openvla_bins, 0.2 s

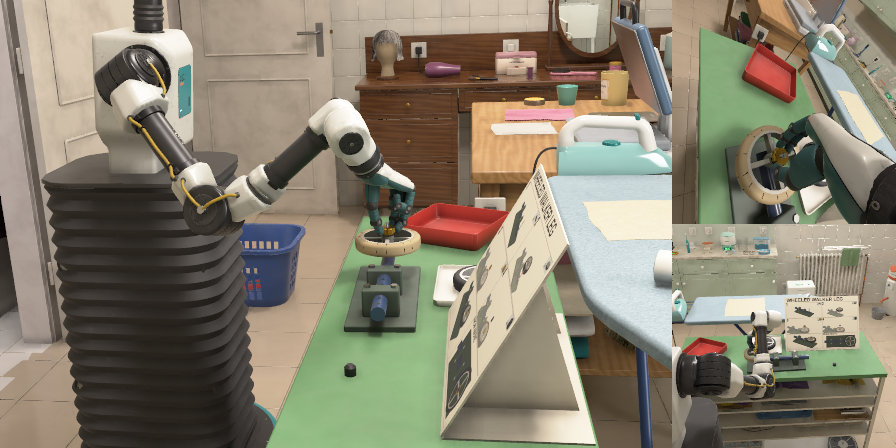R 97 5 1644, 4 96 27, 76 -21 62, 21, tips 15 29 124, 23 65 125, 6 65 125, -10 41 59, -21 40 53. Base. Camera 588, -4 -96 -29

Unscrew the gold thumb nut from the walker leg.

129 127 128 126 74 111 18 127 120 130 129 132 129 128 131 129 128 127 128 128 128 128 128 128 128
